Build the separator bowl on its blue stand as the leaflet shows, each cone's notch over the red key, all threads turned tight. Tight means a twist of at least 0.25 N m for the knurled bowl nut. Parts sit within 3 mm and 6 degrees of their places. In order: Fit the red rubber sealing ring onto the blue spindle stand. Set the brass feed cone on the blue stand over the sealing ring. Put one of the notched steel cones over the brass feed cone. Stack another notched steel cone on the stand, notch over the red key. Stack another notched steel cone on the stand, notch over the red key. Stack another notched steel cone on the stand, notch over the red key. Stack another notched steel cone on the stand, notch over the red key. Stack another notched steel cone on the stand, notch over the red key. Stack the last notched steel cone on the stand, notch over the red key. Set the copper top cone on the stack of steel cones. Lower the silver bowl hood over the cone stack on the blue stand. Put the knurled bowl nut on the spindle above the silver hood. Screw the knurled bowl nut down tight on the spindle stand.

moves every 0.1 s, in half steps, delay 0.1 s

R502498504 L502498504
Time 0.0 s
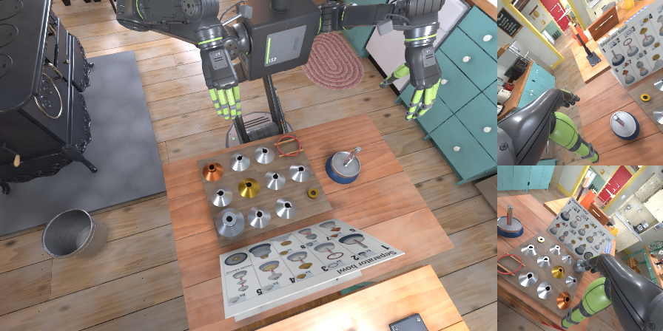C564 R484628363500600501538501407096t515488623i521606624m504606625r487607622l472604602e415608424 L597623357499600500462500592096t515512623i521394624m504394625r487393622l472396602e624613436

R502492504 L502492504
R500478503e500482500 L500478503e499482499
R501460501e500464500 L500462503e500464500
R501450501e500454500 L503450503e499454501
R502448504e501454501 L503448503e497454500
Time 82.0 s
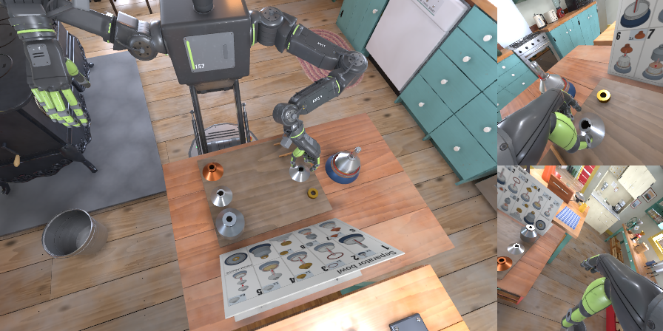C564 R398613346500600501519501402096t515488623i521606624m504606625r487607622l472604602e343593419 L549695341494596473403501523033t515486624i515421626m506457574r491460566l479461559e584645411

hold
hold
L500506503499498501500t500495500i500505500
L499514504
L499518504500498500500t500495500i500505500
L500516503t500496500i500506500
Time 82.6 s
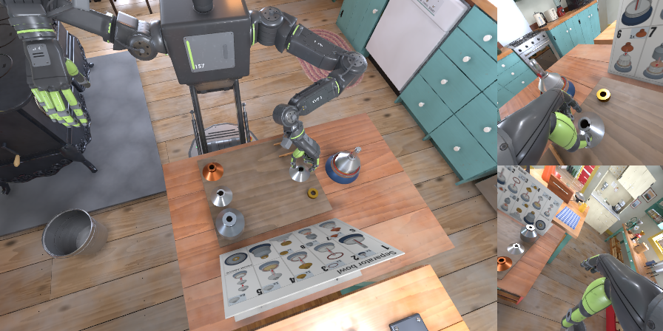C564 R398613346500600501519501402096t515488623i521606624m504606625r487607622l472604602e343593419 L549697342494596473403500523027t515483624i515424626m506457574r491460566l479461559e584646412

L500510503t500496500i500506500
L499504501i500506500
Lt499501500i500503500
Lt500497500i501505499m500500499
Lt500493499i501508498m500500497r500500498l500500498
Lr500500497
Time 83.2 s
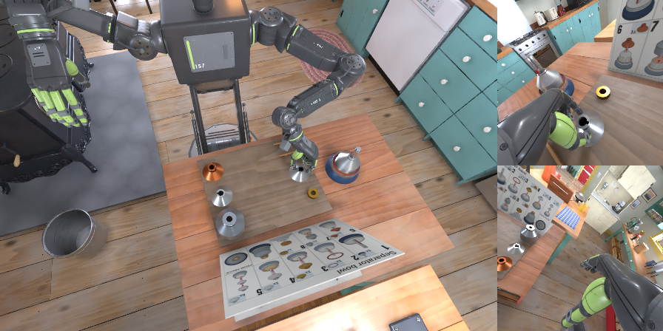C564 R398613346500600501519501402096t515488623i521606624m504606625r487607622l472604602e343593419 L548699342494596473402500522021t515479624i515430626m507457574r491460566l479461559e583647411

Lt500492499i500508499m500500497l500500497
Lm500500497r499500497
Lm500500497l500499498
Li501507498m500500497r500499498
L500500503
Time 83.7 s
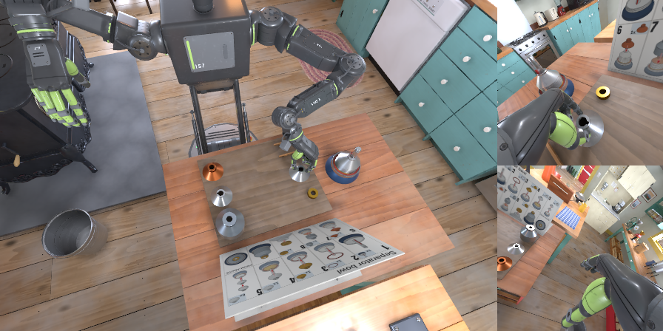C564 R398613346500600501519501402096t515488623i521606624m504606625r487607622l472604602e343593419 L548699342494596473402500522019t515478624i515432626m507456569r490460561l479461556e583647411

hold
L501498501
L501496501
L500494503
L500490503t501493499i501507499r500500499l500500499
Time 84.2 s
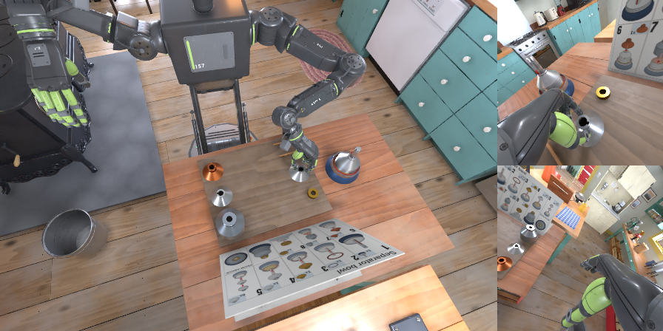C564 R398613346500600501519501402096t515488623i521606624m504606625r487607622l472604602e343593419 L548699342494596473402500522017t515477624i515433625m507456567r490459561l479460555e584647411

L501474501t501492498i501508498
L501454501500502500500m500499498r499499498l500499498
L506430503500512500500t500495499i500505499
L513412504500526500500m500500499
L523418505500542500500t501495499m500500501l501500500e535456560
